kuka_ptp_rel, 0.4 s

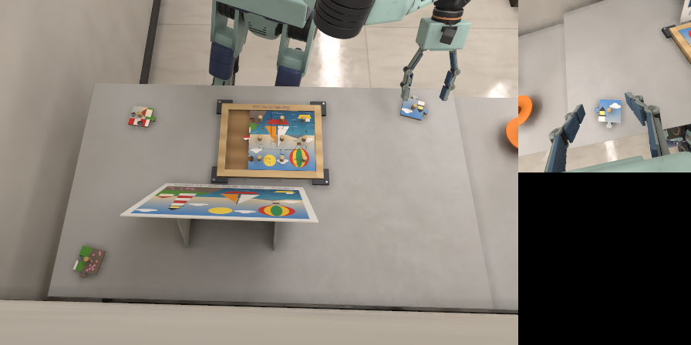R joints -44 81 76 109 -112 96 -48, 126 521 83, 51 21 -83, 38 -93 -1, 90. Torso joints 390. Base. Camera 775 331 895, -32 -15 -94, -39 92 -1

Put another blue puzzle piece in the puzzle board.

PTP_REL {A1 -0.53, A2 3.29, A3 -3.45, A4 -0.03, A5 -3.83, A6 -1.40, A7 2.25}
GRIP(32.4)
SET_torso({t1 2.5})
